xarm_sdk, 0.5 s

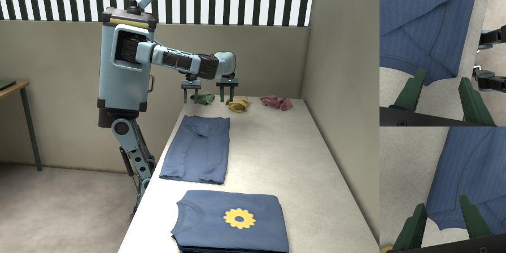R 488 -125 942, -5 -25 -97, -97 -22 11, 46. L 309 -3 898, -9 -33 -94, -95 31 -1, 47. Base. Camera 10 -1741 1540, 15 90 -41, 99 -17 0
right.set_servo_cartesian([487.9, -125.3, 941.7, 173.6, -13.1, -75.6])
right.set_gripper_position(353)
left.set_servo_cartesian([309.2, -3.4, 898.0, -179.2, -19.8, -108.5])
left.set_gripper_position(363)
base.move(0.0, 0.0, 0.0)

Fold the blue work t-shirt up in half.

right.set_servo_cartesian([496.1, -96.9, 905.3, 176.3, -19.5, -91.6])
left.set_servo_cartesian([309.0, -5.3, 880.4, -179.1, -22.2, -108.6])
base.move(0.1, -0.1, 0.0)
